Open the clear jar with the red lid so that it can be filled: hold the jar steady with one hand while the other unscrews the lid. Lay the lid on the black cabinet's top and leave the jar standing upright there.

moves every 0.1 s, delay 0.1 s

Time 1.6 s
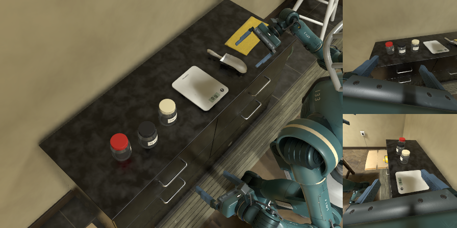C557 R571765488426549454436470571110e668786502 L527762356439535572580529553110e619789319

hold
L497501502501500500500
L491502504504501500500
L481505509508502499500
L470509515512503499500
L460514521515503498500
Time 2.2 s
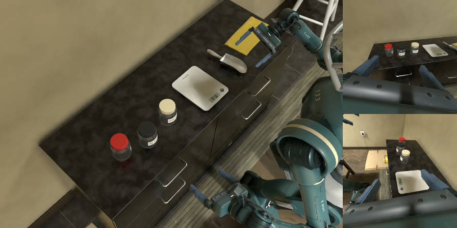C557 R571765488426549454436470571110e668786502 L521763359441529576581524554110e616791319

L453517526516503497500
L450520529515503495500
L450522531512503494500
L452525532508502493500
L453527532505501493488
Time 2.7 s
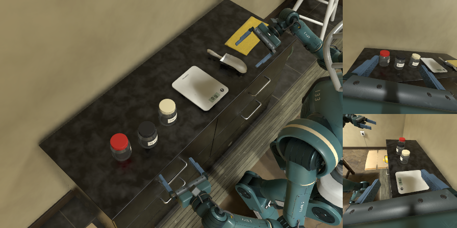C557 R571765488426549454436470571110e668786502 L496773374448513585585503552110e595798325

L454530531501500493500
L454533530498499493500e461501515
L455535527495497494500e462499516
L455537525492496495500e463496516
L457539522490495496500e466495515
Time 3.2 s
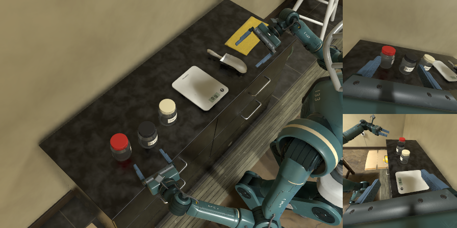C557 R571765488426549454436470571110e668786502 L472790390449520584585494553098e574800333

L460540519489495497500e469495517
L467537517491496499500
L476532515494497500500
L485524511
L492515508
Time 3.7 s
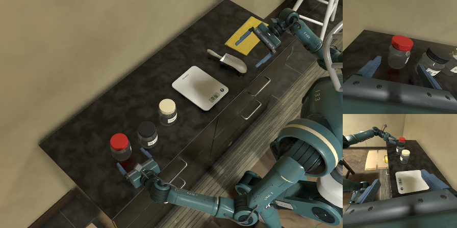C557 R571765488426549454436470571110e668786502 L454808400445533576581500559098e559797342

L497508504
L499503501
L500500500499500500500
hold
L500500500
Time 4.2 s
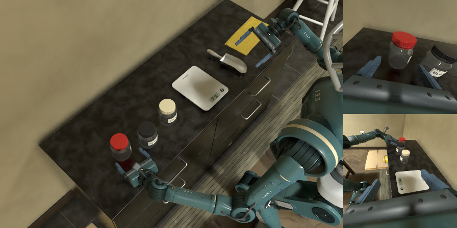C557 R571765488426549454436470571110e668786502 L453811401445534576581500559098e557797344

hold
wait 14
L497501503
L494503507
L490505514
L486508520
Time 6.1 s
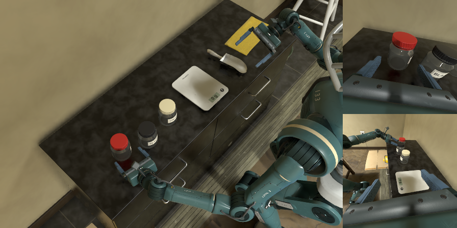C557 R571765488426549454436470571110e668786502 L452812403444534576581500559098e556797346

L483509523
L483508523
L487506519
L491505513500500500460
L495503507500500499460
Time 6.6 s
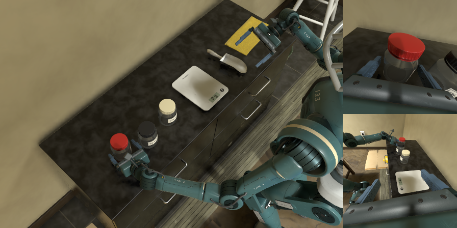C557 R571765488426549454436470571110e668786502 L444815414445534576581500559098e548794355

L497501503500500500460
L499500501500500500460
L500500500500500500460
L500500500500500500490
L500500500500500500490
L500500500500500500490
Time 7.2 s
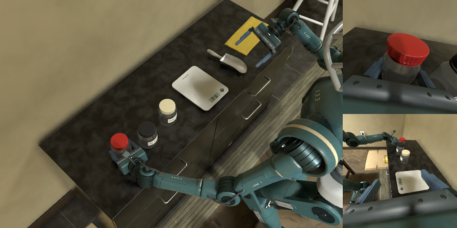C557 R571765488426549454436470571110e668786502 L442816416445534576581500559078e546793357

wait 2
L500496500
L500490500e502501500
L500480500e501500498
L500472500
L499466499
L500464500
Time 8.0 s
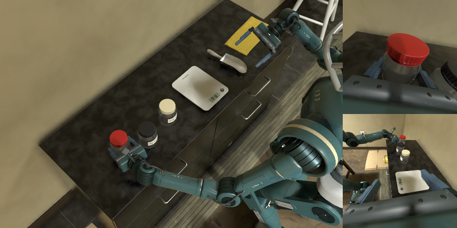C557 R571765488426549454436470571110e668786502 L442809416445534576581500559079e546793356

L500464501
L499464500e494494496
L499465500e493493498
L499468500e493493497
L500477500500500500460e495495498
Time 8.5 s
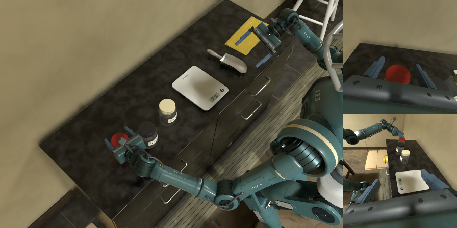C557 R571765488426549454436470571110e668786502 L442790416445534576581500559077e543789353

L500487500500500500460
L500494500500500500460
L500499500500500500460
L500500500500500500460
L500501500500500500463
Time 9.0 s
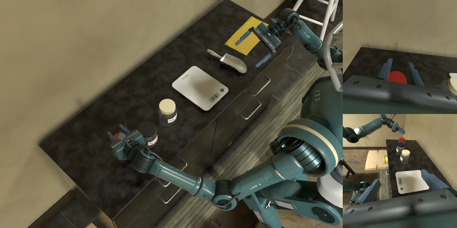C557 R571765488426549454436470571110e668786502 L442783416445534576581500559037e541788352

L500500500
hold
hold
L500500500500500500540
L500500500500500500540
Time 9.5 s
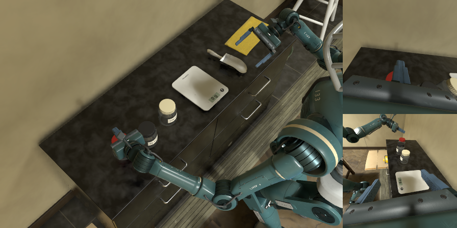C557 R571765488426549454436470571110e668786502 L442783416445534576581500559000e541788352

L500500500500500500540
L500500500500500500540
L500500500500500500540
L500500500500500500540
L500500500500500500540
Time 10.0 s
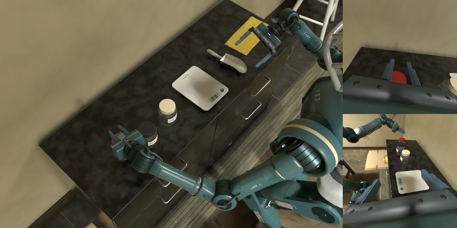C557 R571765488426549454436470571110e668786502 L442783416445534576581500559034e541788352

L500500500500500500540
L500500500500500500540
L500500500500500500537
hold
hold
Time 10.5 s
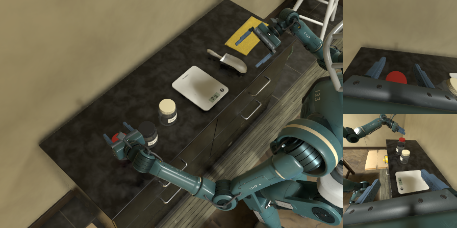C557 R571765488426549454436470571110e668786502 L442783416445534576581500559079e541788352

hold
hold
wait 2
L500506500
L501513500
L502525501
